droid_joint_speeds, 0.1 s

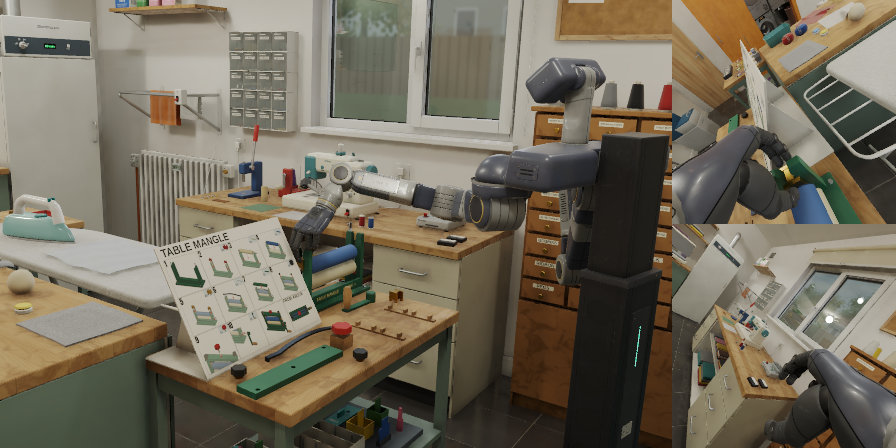R joints 47 34 -7 127 22 -88 -4, 461 -422 279, 55 -20 -81, 76 -28 58, 56, tips 15 11 125, 23 82 126, 7 82 125, -10 40 66, -22 39 60. L joints -25 82 75 66 -107 -79 68, 575 383 157, 13 2 -99, 24 -97 1, 34, tips 14 -22 124, 23 -71 125, 6 -71 125, -10 -43 56, -22 -42 51. Torso joints 552. Base. Camera -821 1450 644, 74 -63 -22, -64 -77 3

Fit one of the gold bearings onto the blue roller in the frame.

[0.00, 0.00, 0.00, 0.00, 0.00, 0.00, 0.00, 0.41, 0.000, 0.000, 0.000, 0.000, 0.000, 0.000, 0.000, 0.000, 0.000, 0.000, 0.000, 0.000, 0.000, 0.000, 0.000, 0.02, 0.20, -0.17, 0.00, -0.08, -0.20, -0.14, 0.64, 0.000, 0.000, 0.000, 0.000, 0.000, 0.000, 0.000, 0.000, 0.000, 0.001, 0.016, 0.021, 0.000, 0.016, 0.017, 0.000, 0.000, 0.000, 0.00]
